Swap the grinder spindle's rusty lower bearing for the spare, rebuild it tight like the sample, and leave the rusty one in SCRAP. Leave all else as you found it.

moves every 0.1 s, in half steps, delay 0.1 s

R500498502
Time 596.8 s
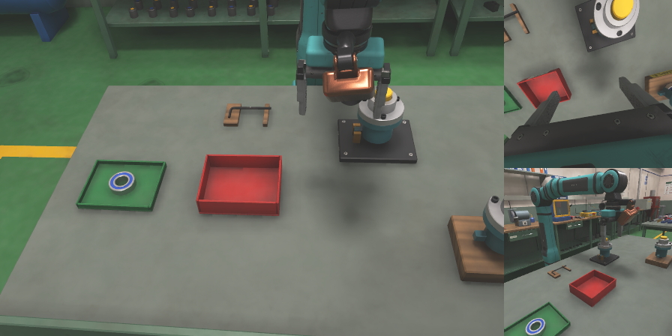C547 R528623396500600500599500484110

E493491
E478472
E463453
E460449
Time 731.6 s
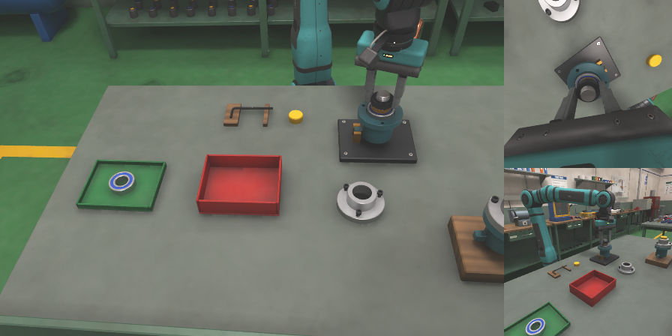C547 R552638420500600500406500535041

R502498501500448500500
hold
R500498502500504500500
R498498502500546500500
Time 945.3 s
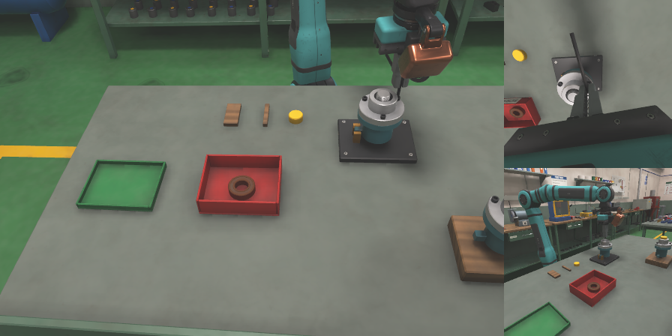C547 R560632424500600499598500518004

R496498499500362500500
R496498499500362500500
R497500500500364500500
R499500498500364500500
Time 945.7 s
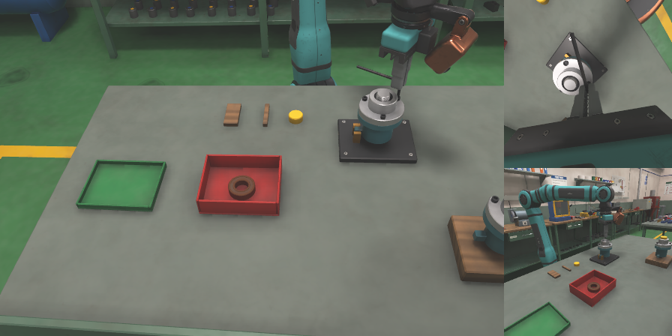C547 R559632424501600499555500584004

R501500497500364500500
R501498496502362500500
R500498498502362500500
R500498498500360500500
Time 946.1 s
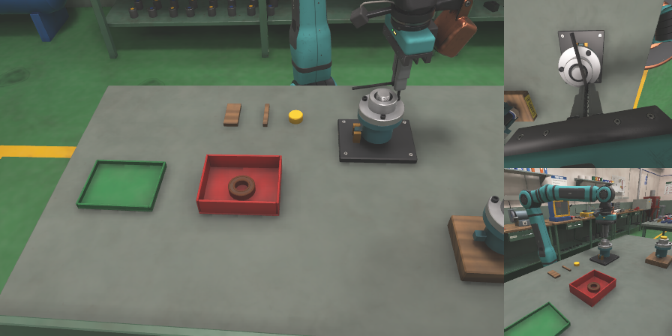C547 R559632423501600500478500598004

R503500499500360500500
R503502500500392500500
R503508500500436500500
R501508502
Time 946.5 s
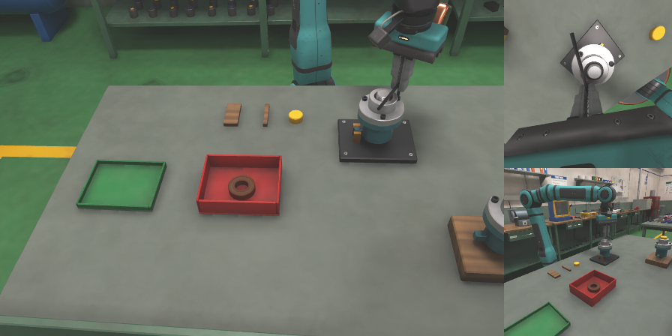C547 R560632423501600501416500554004

hold
hold
hold
R497500504500546500500
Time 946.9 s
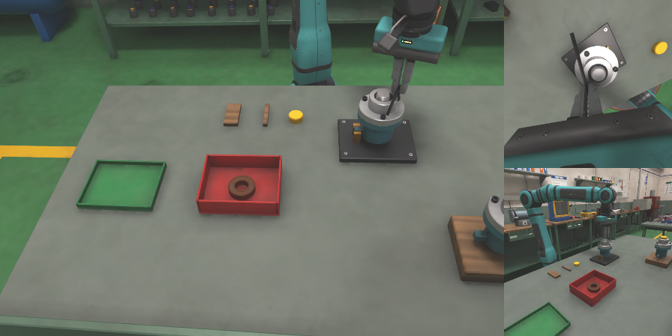C547 R560634423501600501410500544004

R497500504500592500500
R496500505500626500500
R497500505500638500500
R498500506500640500500
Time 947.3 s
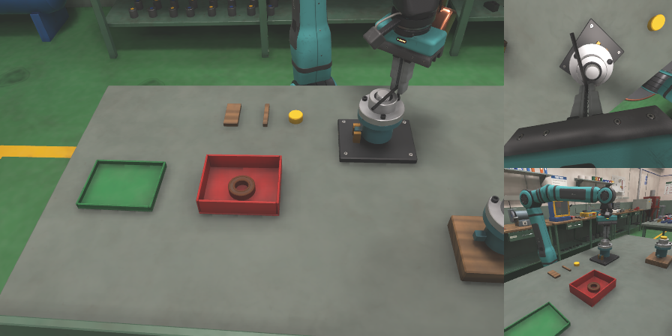C547 R560634423501600501435500576004

R499500506500642500500
R500500506500640500500
R501500508500642500500
R501500506500642500500
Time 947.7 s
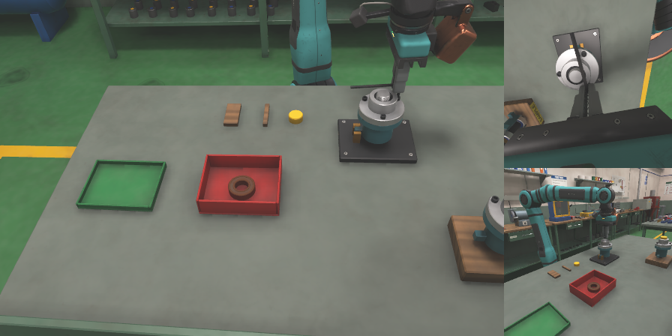C547 R559634424501600500522500598004

R502500506500642500500
R503500505500638500500
R504500504499636501500
R505500504499636502500
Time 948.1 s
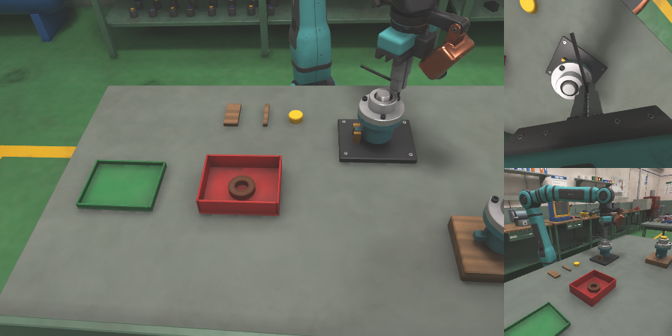C547 R560634424501600499581499559004

R505500504499636502500
R503500503500636500500
R504500502500638500500
R504500499500640500500
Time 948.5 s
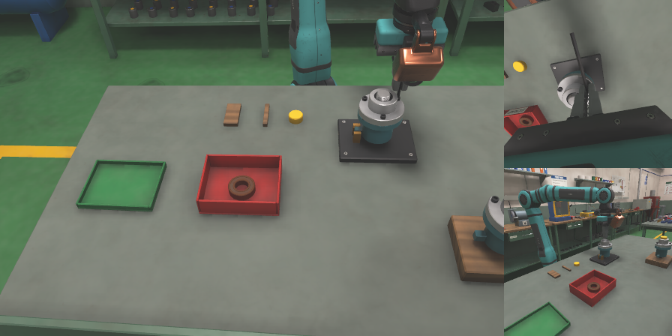C547 R560634424500600499599500484004

R504500499501642502500
R502500499501642502500
R501500499500642500500
R501500498500640500500
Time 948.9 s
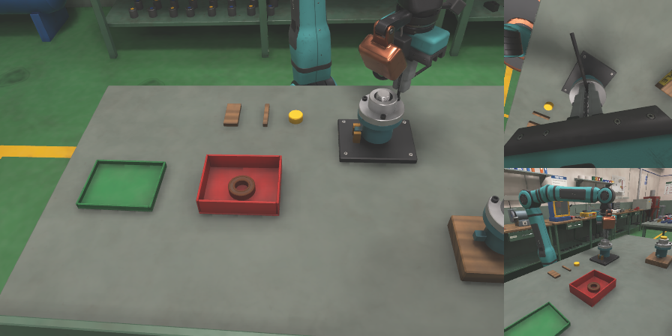C547 R561634424499600500555500417004

R501500498500640500500
R498500498500642502500
R498500498500642502500
R498500499500642500500
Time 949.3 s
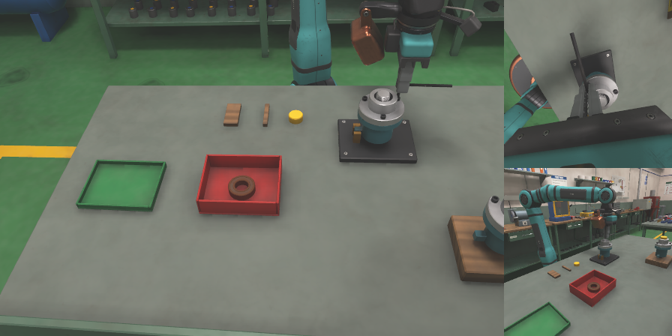C547 R561634423499600500466500406004

R497498499502638499500
R497492500502598499500
R499484502500542500500
R501482503500470500500
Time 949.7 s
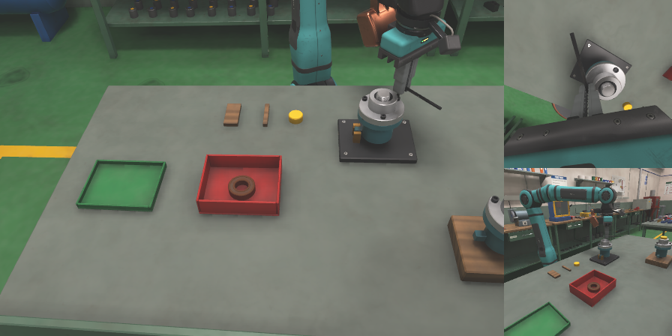C547 R561634423500600501415500447004

R503486504500412500500
R502494504500376500500
R502498504500362500500
R501498507500360500500
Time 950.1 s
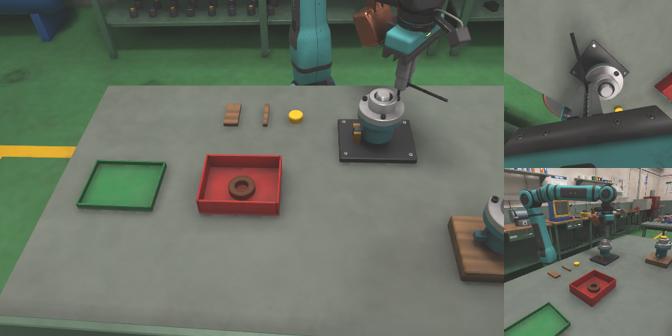C547 R561632423499600501438501422004

R500498509498360501500
R500498508498362501500
R498498506498362500500
R497500506500364500500
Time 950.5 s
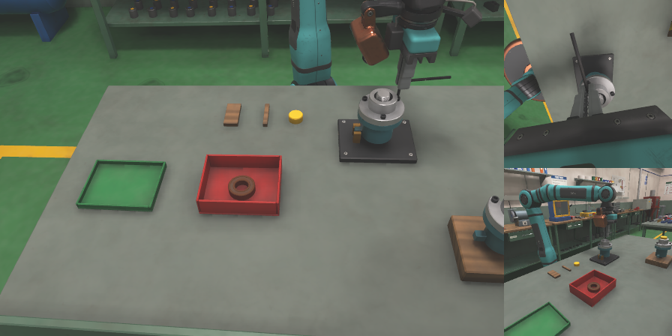C547 R561632424498600500515500401004

R496500505500364500500
R497498505500364500500
R496498504499362499500
R495498503499362498500
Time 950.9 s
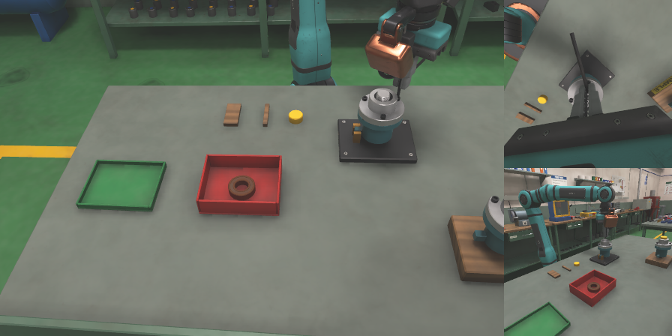C547 R561632424499600499581501442004

R495498502500362500500
R494498501500364500500
R496498500500364500500
R496498501500364500500
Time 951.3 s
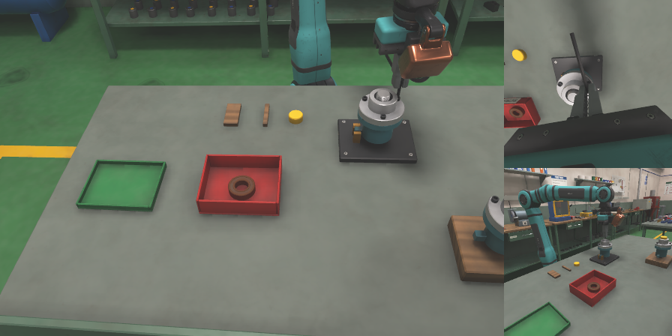C547 R560632424500600499598500518004

R496498500500362500500
R496498499500362500500
R497500497500362500500
R501500497500364500500
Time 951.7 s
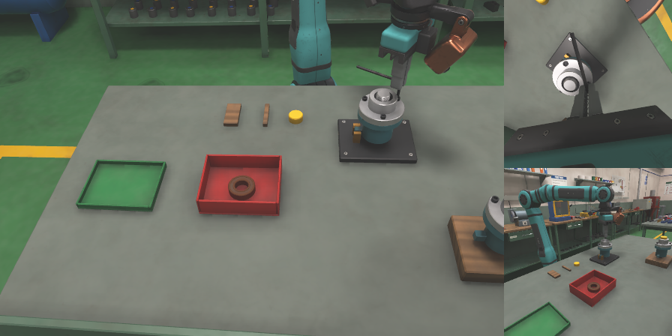C547 R559632424501600499546500589004

R501500497500364500500
R500498498500364500500
R500498498502362500500
R500498498502360500500
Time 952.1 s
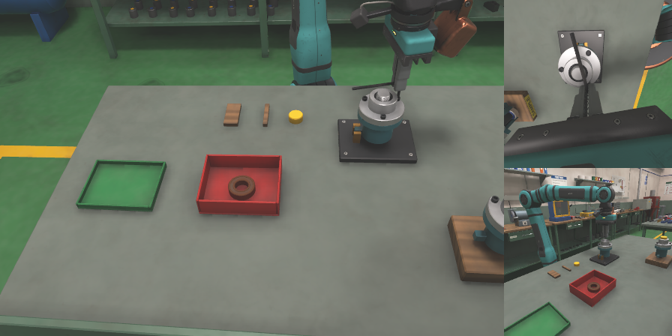C547 R559632423501600500479500598004

R503500497500360500500
R503504500500392500500
R501508501500436500500
R501508502
